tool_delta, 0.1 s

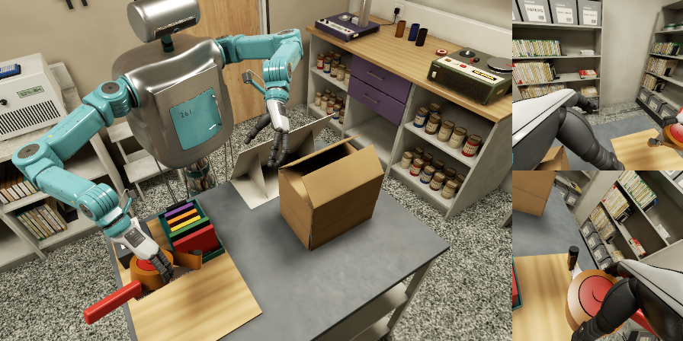R -330 738 435, -9 100 -3, 83 6 -55, 96, tips 15 -10 123, 22 110 120, 4 109 125. L -29 538 635, -55 75 -37, -56 0 83, 96, tips 15 12 123, 21 -104 125, 4 -106 125. Base. Camera 972, -5 69 72, 100 7 0

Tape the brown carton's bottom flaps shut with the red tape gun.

R493505484489484472493t500533502i499480505m500476502 L501500501t500500500i500499500m500500500 B500500500
